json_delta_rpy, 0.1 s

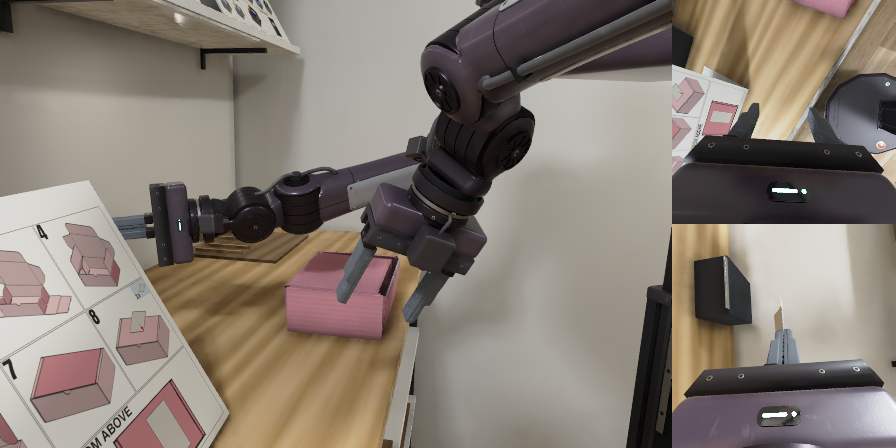R 649 -311 979, 100 5 -6, 6 -3 100, 0. L 339 -55 945, 29 -39 -87, -94 6 -34, 70. Base. Camera 536 437 1137, -28 -94 -20, -96 28 2

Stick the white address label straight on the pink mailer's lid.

{"right": {"position": {"x": 0.2, "y": 0.3, "z": 0.0}}}
